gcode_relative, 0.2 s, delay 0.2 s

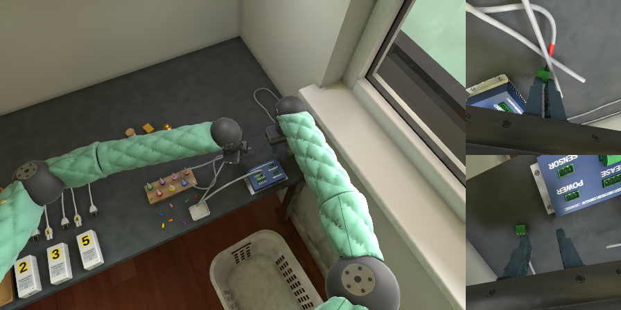R 1011 -282 816, -1 0 -100, -56 83 1, 38. L 943 -150 814, 23 -12 -96, 96 15 21, 6. Camera 469 -287 1722, 45 15 -88, 29 -96 -2

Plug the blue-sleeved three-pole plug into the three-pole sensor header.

T1 G91 G1 X-0.1 Y-0.2 Z0.0
T2 G91 G1 X13.8 Y13.8 Z27.0 A-2.9 B-2.3 C-1.3 S0.0
